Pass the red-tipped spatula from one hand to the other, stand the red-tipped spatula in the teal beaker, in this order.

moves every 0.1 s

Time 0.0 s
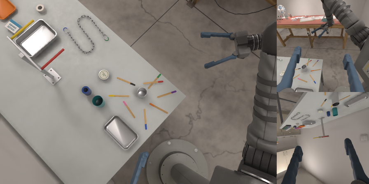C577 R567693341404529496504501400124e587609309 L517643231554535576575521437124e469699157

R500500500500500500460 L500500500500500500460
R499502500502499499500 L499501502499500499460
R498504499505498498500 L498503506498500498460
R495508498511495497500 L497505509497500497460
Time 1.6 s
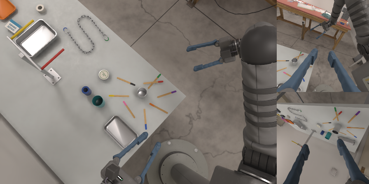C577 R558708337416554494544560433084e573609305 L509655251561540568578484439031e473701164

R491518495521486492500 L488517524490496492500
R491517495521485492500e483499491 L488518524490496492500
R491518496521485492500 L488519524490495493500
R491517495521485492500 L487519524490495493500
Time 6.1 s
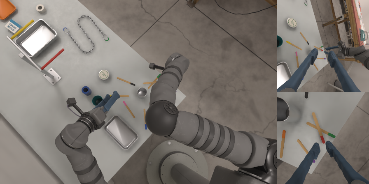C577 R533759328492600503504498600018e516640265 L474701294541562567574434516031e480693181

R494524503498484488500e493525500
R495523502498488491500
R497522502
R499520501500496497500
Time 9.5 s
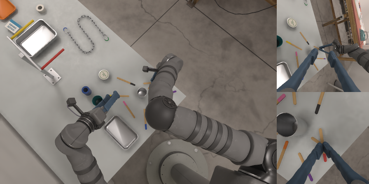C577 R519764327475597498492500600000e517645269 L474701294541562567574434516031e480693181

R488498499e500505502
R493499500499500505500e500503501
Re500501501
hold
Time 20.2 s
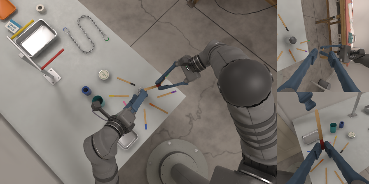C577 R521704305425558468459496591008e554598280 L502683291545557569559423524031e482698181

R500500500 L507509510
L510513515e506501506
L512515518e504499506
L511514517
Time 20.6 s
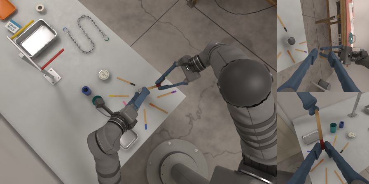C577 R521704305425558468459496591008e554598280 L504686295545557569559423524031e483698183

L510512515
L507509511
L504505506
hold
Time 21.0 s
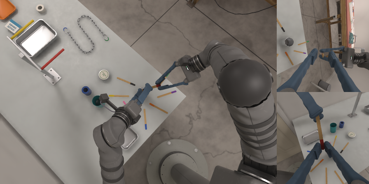C577 R521704305425558468459496591008e554598280 L507689299545557569559423524031e484698184

L500501501500500500468
L500500500
hold
hold
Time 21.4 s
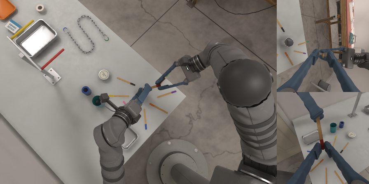C577 R521704305425558468459496591008e554598280 L507689299545557569559423524010e485698184

hold
hold
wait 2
R500500500500500500527
hold
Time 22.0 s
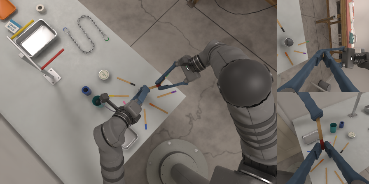C577 R520704305425558468459497591009e554598280 L507689299545557569560423524001e485698184

hold
hold
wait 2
R505497502
R513492506
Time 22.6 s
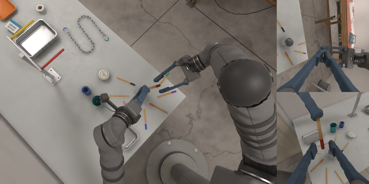C577 R521704305425558468459496591035e554598280 L507689299545557569559423524001e485698184

R520499513502500496500 L495499499500500501500
R523518521504500490500e496508508 L487498496499500503500
R520542525507499484500 L473503494497499507500
R514560527508499481500 L460514494495499513500
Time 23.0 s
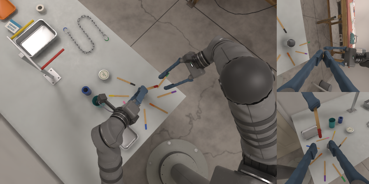C577 R527707310429564470458497591035e554599282 L504689298543558569561425525001e483697184

R509570526509499479500 L450524494493498518500
R506575525509499478500 L443531494492498521500
R505577525510499477500 L441534494491497523500
R504578525510499477500e447565491 L439535494491497524500
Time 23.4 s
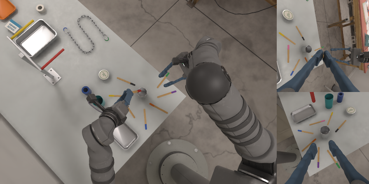C577 R529729318446580475456498590035e538615284 L488697296529570565574441531001e478690181

R504576524510499478464 L439535494490497524500
R504572522510499479500 L439535493491497525500
R503563519509499482500 L441533493491498524500
R502549515507500486500 L445531494492498522500
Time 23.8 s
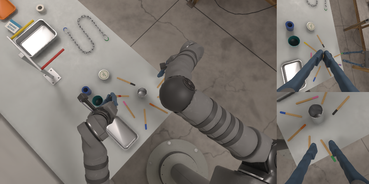C577 R531751325466592482454500589033e525635281 L470708295508581558585464538001e475684179

R501534510505500490500 L453526495493498519500e497486500
L463521496494498515500
L475514497496498510500
L486507498498499506500
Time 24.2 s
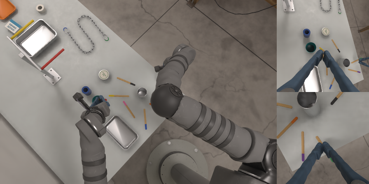C577 R531759328474595486454501589000e521644278 L457715293493585552589483541001e475681179

R500501500501500500500
hold
R500500500
hold
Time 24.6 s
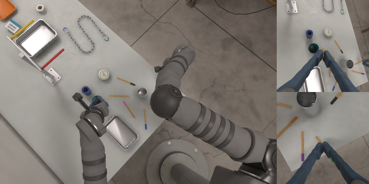C577 R531759328474596487454500589000e520644278 L455716293490585551590485542001e474680179

hold
L492505499499500503500
L484512498497499506500e498493499
L478524497496499509500
L478535498496499510500
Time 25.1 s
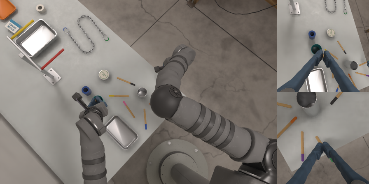C577 R531759328474596487454500589000e520644278 L452719293486586549590490542001e474679180

L483545500
L490549503e505517503
L495547504e506517503
L499543504
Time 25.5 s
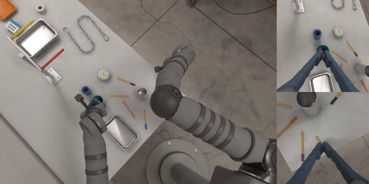C577 R531759328474596487454500589000e520644278 L447732293481586547590497543001e476683180

L500535503
L500528503
L499522502
L499518502
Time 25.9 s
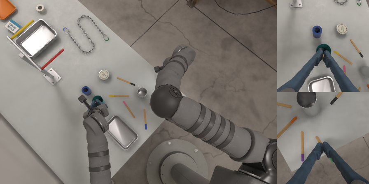C577 R531759328474596487454500589000e520644278 L447742294481586547590497543001e478688181

L500513501
hold
hold
hold
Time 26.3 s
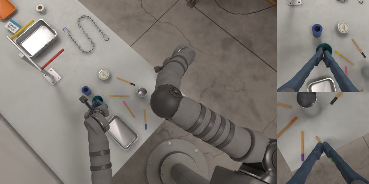C577 R531759328474596487454500589000e520644278 L447745294480586547590497543001e479689182

hold
L500500500500500500520
hold
hold
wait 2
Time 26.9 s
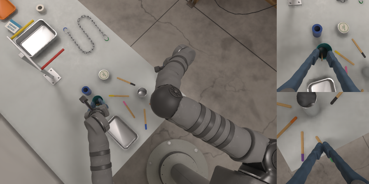C577 R531759328474596487454500589000e520644278 L447745294480586547590497543026e479689182

hold
L500495500500500500518
L500487499
L501473496
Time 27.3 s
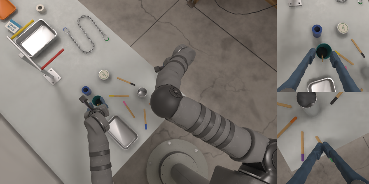C577 R531759328474596487454500589000e520644278 L447743294480586548590497543044e478689182

L503458493
L504446489500500500540
L506439485500500500540
L507439483500500500540
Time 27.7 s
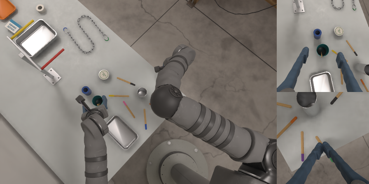C577 R531759328474596487454500589000e520644278 L448730292480585548590497543083e474682178

L507443482499500500540
L507452484499500499540
L506463488
L504475492
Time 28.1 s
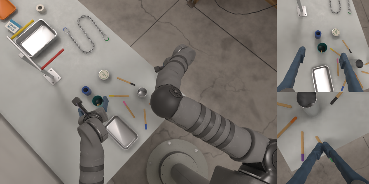C577 R531759328474596487454500589000e520644278 L451713286480586548590497543115e470673173

hold
L501494498
L500498499500500500500
hold
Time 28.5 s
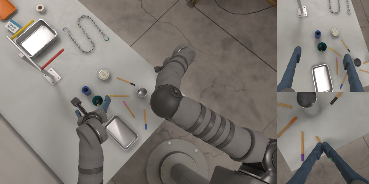C577 R531759328474596487454500589000e520644278 L451711285480586547590497543124e469670173

hold
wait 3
R500508500
R500515500
R500522500
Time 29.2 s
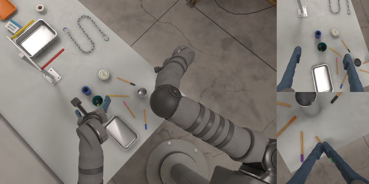C577 R531762328474596486454500589000e520646278 L451711285480586547590497543124e469670173

R499523500e500516506
R500521500e500514506
R500517500
R498512500
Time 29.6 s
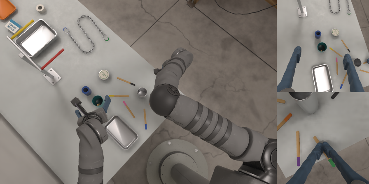C577 R531768328474596486454500589000e520650280 L451711285480586547590497543124e469670173

R497509499
R491508499
R485508498e492513489
R480508497e489519484
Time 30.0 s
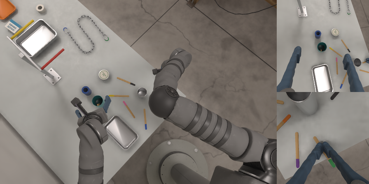C577 R529768328475596487455500589000e520651279 L451710285480586547590497543124e469670173

R476508496e489519482
R475508496
R474508496
R476508496
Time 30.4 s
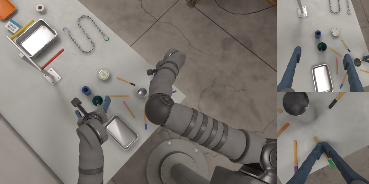C577 R523768327475596487454500589000e517655274 L451710285480586547590497543124e469670173

R478507496
R486499497
R494489498
R500479499
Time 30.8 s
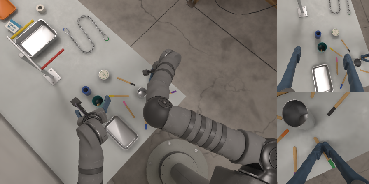C577 R518768327475596486454500589000e515655271 L451711285480586547590497543124e469670173

R504469501500500501540
R506458502500500500540
R508448503500500500540e507459495
R509438503500500500540e510452494
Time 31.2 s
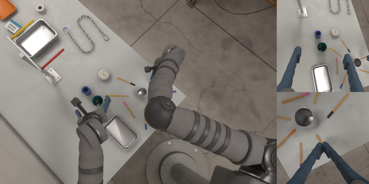C577 R520757327474596487454500589000e516647270 L451711286480586547590497543124e469670173

R510434503500500500540
R510437503499500500540
R509442502499500500540
R507454502499500500540
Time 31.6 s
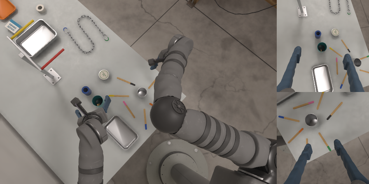C577 R523735328473596487455499589080e520633267 L451711285480586547590497543124e469670173

R505466502499500500540
R503480501499500500534
hold
hold
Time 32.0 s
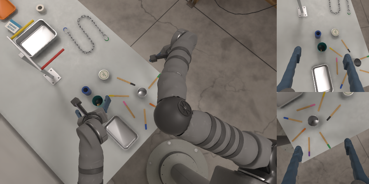C577 R524728328473595487455500589124e522627266 L451711285480586547590497543124e469670173

hold
hold
hold
hold
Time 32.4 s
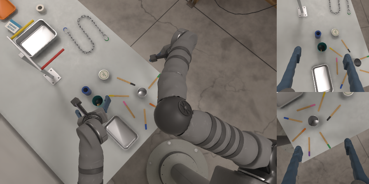C577 R524728328473595486455500589124e522627266 L451711285480586547590497543124e469670173

hold
hold
hold
hold
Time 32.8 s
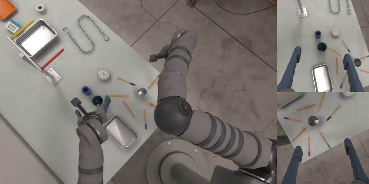C577 R524728328473595486455500589124e522627266 L451711285480586547590497543124e469670173

done
